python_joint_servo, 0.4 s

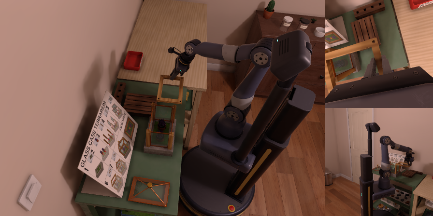R joints 3 3 103 13 54 -35, 445 17 219, 36 16 -92, 43 -90 1, 19. Torso joints 445. Base. Camera 8 924 1143, 30 -57 -77, -85 -52 5
arm.servo_j([0.058, 0.059, 1.789, 0.219, 0.946, -0.605])
arm.gripper.move(0.019)
torso.move(0.445)
base.move(0.000, 0.000, 0.000)

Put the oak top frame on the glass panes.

arm.servo_j([-0.287, -0.025, 1.782, 0.064, 0.988, -0.177])
arm.gripper.move(0.000)
